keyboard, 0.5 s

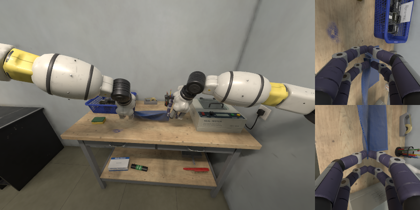R 114 431 671, -22 84 49, 7 -49 87, 0, tips 30 -11 235, 29 13 236, -29 9 234, -29 -9 235. L -218 427 681, -14 75 64, 5 -64 77, 0, tips 30 10 235, 29 -9 236, -29 -3 232, -29 23 234. Camera 558, 0 47 88, 100 0 0

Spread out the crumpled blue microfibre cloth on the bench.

R> a4 f63 s63 i4 L> a5 f61 s63 i4
